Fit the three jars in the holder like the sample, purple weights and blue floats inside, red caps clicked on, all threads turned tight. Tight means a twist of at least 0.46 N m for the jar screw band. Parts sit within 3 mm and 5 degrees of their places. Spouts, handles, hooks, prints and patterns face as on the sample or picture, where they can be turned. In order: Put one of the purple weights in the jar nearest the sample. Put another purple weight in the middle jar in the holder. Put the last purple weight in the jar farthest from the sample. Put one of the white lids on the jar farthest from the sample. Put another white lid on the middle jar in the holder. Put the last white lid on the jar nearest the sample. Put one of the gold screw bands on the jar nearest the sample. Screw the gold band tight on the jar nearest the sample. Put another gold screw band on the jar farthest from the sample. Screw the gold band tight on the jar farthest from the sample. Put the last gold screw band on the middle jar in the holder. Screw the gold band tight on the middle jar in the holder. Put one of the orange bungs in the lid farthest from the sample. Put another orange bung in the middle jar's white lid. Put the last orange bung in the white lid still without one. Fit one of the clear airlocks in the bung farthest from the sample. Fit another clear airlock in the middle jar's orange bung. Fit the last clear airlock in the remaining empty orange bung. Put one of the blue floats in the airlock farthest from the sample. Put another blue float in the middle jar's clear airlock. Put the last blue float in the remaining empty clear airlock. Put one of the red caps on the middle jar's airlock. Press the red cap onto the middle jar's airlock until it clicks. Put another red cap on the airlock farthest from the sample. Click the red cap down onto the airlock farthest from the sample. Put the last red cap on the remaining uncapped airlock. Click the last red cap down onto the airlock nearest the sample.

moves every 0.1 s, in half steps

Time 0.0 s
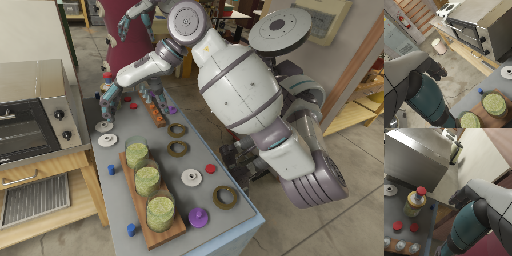C540 R442584510500600501404500473119t521486652i530630654m506630655e506590606 L472583360500600500596500527119t522514652i530370654m506370654e581592320

hold
R500502500 L500502500
Re503496503 Le502496499
Re504492505 Le506492500
R500500500e507488506 L500500500e507488497
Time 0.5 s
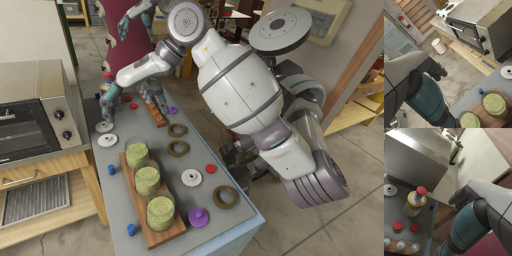C540 R442584510500600501404501473119t521486652i530630654m506630655e507589606 L472583360500600500596500527119t522514652i530370654m506370654e581592320

Re507486508 Le510486498
Re510484509 Le511482496
Re510482509 L500502500e511480496
Re510480509 Le513480495
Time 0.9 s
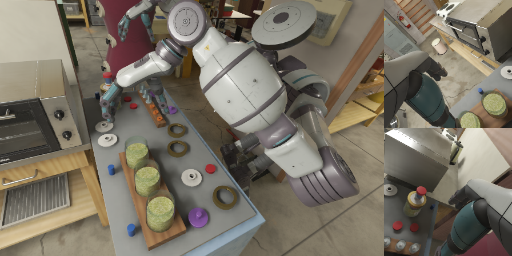C540 R442584510500600501404501473119t521486652i530630654m506630655e508585608 L472583360500600500596500527119t522514652i530370654m506370654e584588320

Re511476511 Le516478496
Re513474512 Le518476496
Re511478511 Le514478497
Re510478509 Le514478497
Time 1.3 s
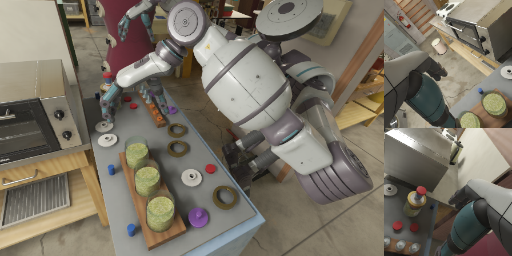C540 R442584510501600501404501473119t521486652i530630654m506630655e511580610 L472583360500600500596500527119t522514652i530370654m506370654e587583319

Re510474509 Le514476497
Re510476509 L500500500e514476497
R500498500e509478507 Le512478498
Re507484506 L500500500e508484499
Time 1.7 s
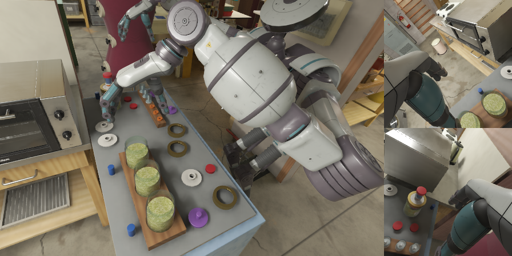C540 R442584509501600501404501473119t521486652i530630654m506630655e513575612 L472583360500600500596500527119t522514652i530370654m506370654e590578318

Le504488500
R500496500e503490503 L500496500e506492498
R500500500e498502501 Le504498499
hold
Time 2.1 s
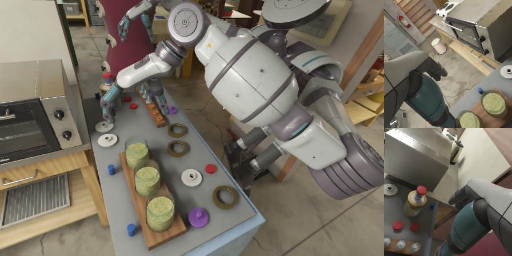C540 R442585510501600501404501473119t521486652i530630654m506630655e514574612 L472584360500600500596500527119t522514652i530370654m506370654e590577318

hold
hold
hold
hold
Ri499500500m500492500
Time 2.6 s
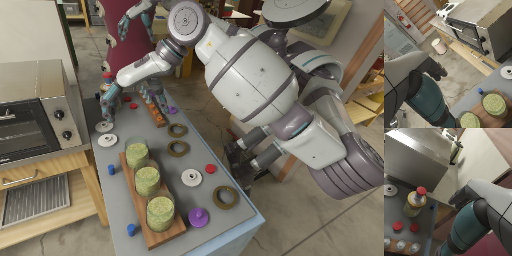C540 R442584509500600500404501473119t521486652i530630654m506630655e514573612 L472583360500600500596500527119t522514652i530370654m506370654e590576318

Ri496500500m500468494
Ri493500499m501438471
Ri493500499m502436445
Rm502461452
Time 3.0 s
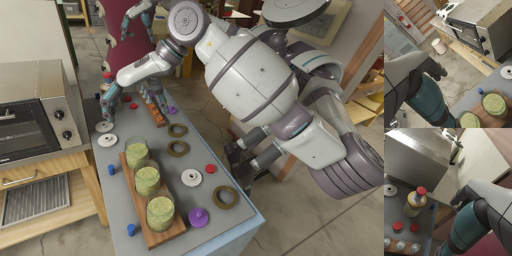C540 R442584509500600500404501473092t521486652i523629653m507568626e514573612 L472583360500600500596500527119t522514652i530370654m506370654e590576318

hold
Rm501497491
Rm501499493
hold
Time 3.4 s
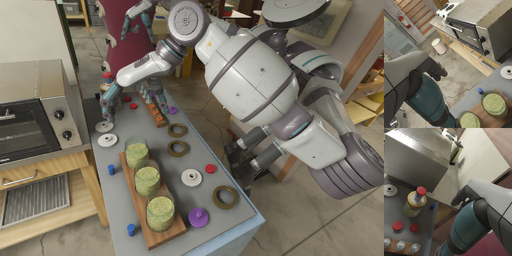C540 R442584509500600500404501473085t521486652i522629653m508555597e514573612 L472583360500600500596500527119t522514652i530370654m506370654e591576318

hold
hold
hold
R503508501500502500500t500502501i500491502
R505516502500504500500t500506501i500487502
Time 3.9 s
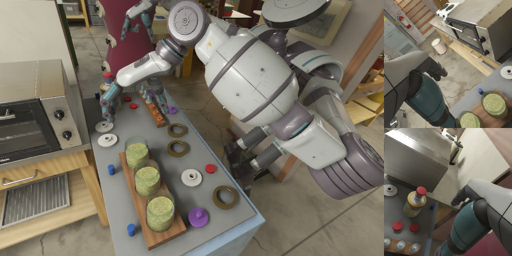C540 R442584509500600500404501473085t521486652i522629653m509555593e514573613 L472583360500600500596500527119t522514652i530370654m506370654e590576318

R507522502500506500500t500509501i500486501
R509524501500508500500t500511501i500488500 L500500500
R510528503500510500500t500511501i500490500
R510532505500510500500i500490500
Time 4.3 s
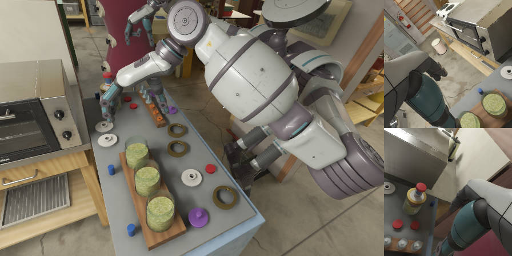C540 R444589510500600500402500478065t522497655i522611654m509555593e515575614 L472583360500600500596500527119t522514652i530370654m506370654e590576318

R512538504500510500500t500504498i500489500
R512540504500512500500t500506499i500489500
R514544503500514500500t500509499i500489500
R515546505500514500500t499510500i500489500
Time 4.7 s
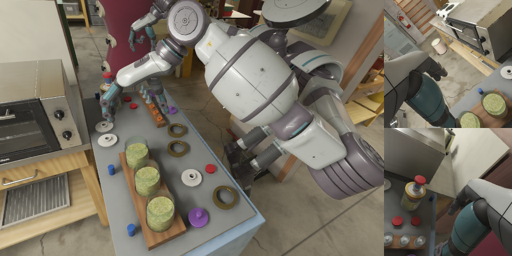C540 R447598511500600500401500488048t522507653i522596654m509555593e516578616 L472583360500600500596500527119t522514652i530370654m506370654e590576318

R517548504500514500500t500511500i501489500
R517548504500516500500t500511500i500496500e507506508
R517548504500516500500t500511500i500496500e507506506
R517548504500514500500t500511500
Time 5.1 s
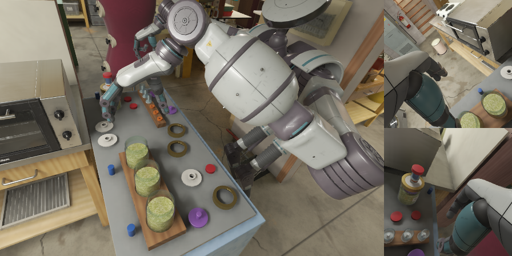C540 R450607512500600500400500498032t521519653i522588655m509554593e518580617 L472583360500600500596500527119t522514652i530370654m506370654e591576318

R517550504502514499500t500510500i500497500
R517550504502514499500t501502500i501496500
R516548503500514500500t501512498i502484497m500500497
R514548503500516500500t500501500i500500501m499500500
